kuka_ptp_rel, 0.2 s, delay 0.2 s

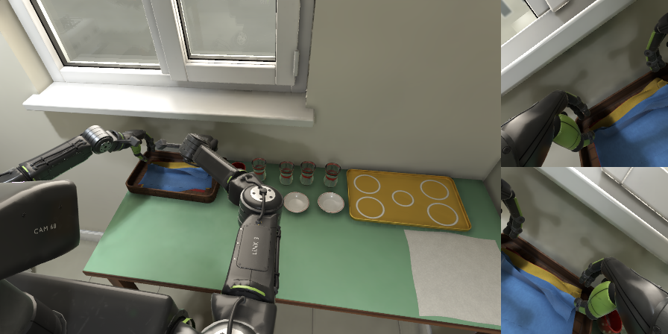R joints 76 2 -84 53 -141 53 -117, 684 52 91, 16 12 -98, 98 5 17, 29, tips 15 25 124, 23 68 125, 6 69 125, -10 40 66, -21 39 59. L joints 73 41 -78 70 59 -42 36, 684 251 91, 15 -13 -98, -99 5 -16, 29, tips 15 -25 125, 24 -69 125, 6 -69 125, -10 -40 66, -21 -39 60. Torso joints 382. Base. Camera -33 -280 819, 68 15 -71, 17 -98 -5

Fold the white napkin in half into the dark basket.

R: PTP_REL {A1 1.11, A2 2.25, A3 0.64, A4 5.31, A5 1.59, A6 3.86, A7 0.98}
R: GRIP(29.6)
L: PTP_REL {A1 2.05, A2 1.81, A3 -0.84, A4 3.82, A5 1.20, A6 -3.30, A7 1.57}
L: GRIP(28.6)
